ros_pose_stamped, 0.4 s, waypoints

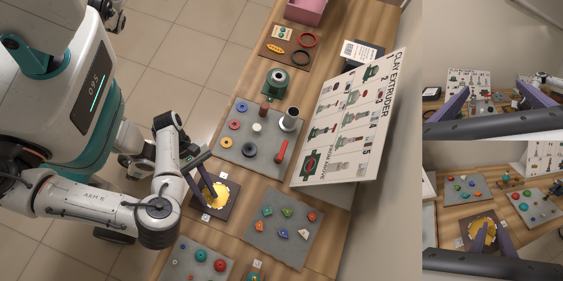R 429 -111 44, 51 -47 -72, -67 -74 0, 27. L 266 321 391, 81 -58 -7, -53 -78 33, 128. Base. Camera 481 -360 1011, -7 40 -91, 98 19 1
right_pose: {position: {x: 0.4289, y: -0.1112, z: 0.0444}, orientation: {x: 0.865, y: -0.335, z: 0.349, w: 0.134}}
right_gripper: {position: 0.0273}
left_pose: {position: {x: 0.2659, y: 0.3206, z: 0.3909}, orientation: {x: 0.724, y: -0.105, z: 0.605, w: 0.315}}
left_gripper: {position: 0.1280}
base: {forward: 0.0000, left: 0.0000, turn_left: 0.000}

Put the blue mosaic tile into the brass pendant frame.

right_pose: {position: {x: 0.5742, y: -0.1440, z: 0.0661}, orientation: {x: 0.829, y: -0.416, z: 0.335, w: 0.168}}
right_gripper: {position: 0.0363}
left_pose: {position: {x: 0.2659, y: 0.3206, z: 0.3910}, orientation: {x: 0.724, y: -0.105, z: 0.605, w: 0.314}}
